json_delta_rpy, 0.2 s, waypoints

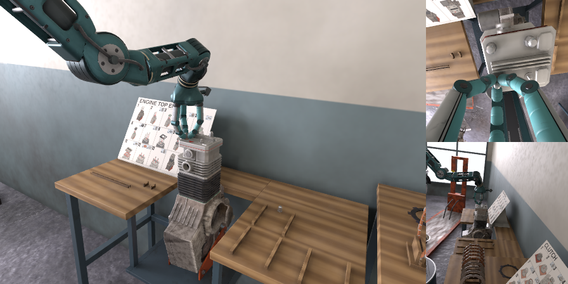R 590 -205 243, 1 -1 -100, -86 -51 0, 7, tips 0 -10 154, 9 5 154, -12 7 152. Base. Camera -183 -418 485, 94 16 -32, 18 -98 4

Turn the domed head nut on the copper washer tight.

{"arm": {"position": {"x": -4.0, "y": 0.3, "z": -2.1}, "rotation": {"roll": 0.0, "pitch": 0.0, "yaw": -12.5}, "grip": 0.00, "thumb": {"thumb_x": 1.0, "thumb_y": 16.9, "thumb_z": -9.9}, "index": {"index_x": -20.7, "index_y": -13.8, "index_z": -14.7}, "middle": {"middle_x": 15.9, "middle_y": -9.0, "middle_z": -9.9}}, "base": {"forward": -0.2, "left": 0.0, "turn_left": 0.0}}
